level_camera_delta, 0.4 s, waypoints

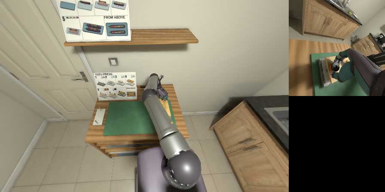R 181 812 642, 0 100 0, 78 0 -62, 30, tips 17 24 124, 24 70 125, 6 69 125, -10 43 56, -22 42 51. Base. Camera 934, 0 77 63, 100 0 0

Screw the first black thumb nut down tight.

R499501500500402500507t499496500i500503500m500504500r500500504l501498505
